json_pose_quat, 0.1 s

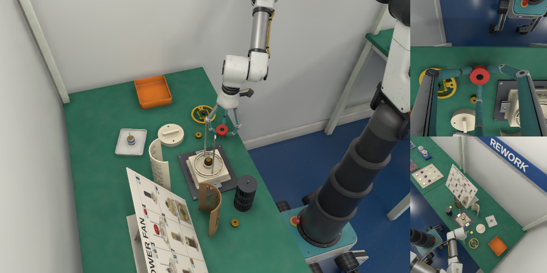R 377 -321 23, 7 0 -100, 46 89 3, 38, tips 0 -23 197, 23 14 198, -23 15 199. Base. Camera 701 428 979, -20 -60 -78, -96 29 3
{"arm": {"position": [0.377, -0.321, 0.023], "rotation": [0.034, 0.236, 0.971, 0.009], "gripper": 0.038, "thumb": [0.000, -0.023, 0.197], "index": [0.023, 0.014, 0.198], "middle": [-0.023, 0.015, 0.199]}, "base": [0.000, 0.000, 0.000]}

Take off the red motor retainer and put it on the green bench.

{"arm": {"position": [0.378, -0.322, 0.012], "rotation": [0.036, 0.236, 0.971, 0.008], "gripper": 0.041, "thumb": [0.000, 0.013, 0.183], "index": [-0.030, -0.014, 0.170], "middle": [0.031, -0.014, 0.169]}}
